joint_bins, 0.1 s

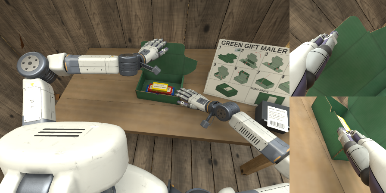R joints 68 69 -80 112 97 -29 -23, 529 -189 823, 20 26 -94, 55 77 33, 30, tips 55 104 74, 26 143 97, 4 154 100, -17 150 91, -40 123 85. L joints 115 28 -103 106 48 -60 82, 624 1 1038, 44 -12 -89, -86 24 -45, 30, tips 55 -104 74, 27 -144 97, 5 -155 101, -17 -146 96, -40 -123 85. Torso joints 564. Base. Camera 62 -140 1533, 56 23 -80, 25 -96 -10

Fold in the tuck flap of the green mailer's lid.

128 128 128 128 128 128 128 77 128 128 128 128 128 128 128 128 128 129 127 129 128 128 128 123 130 127 135 114 125 137 79 128 128 128 128 128 128 128 128 128 128 128 128 128 128 128 128 128 128 128
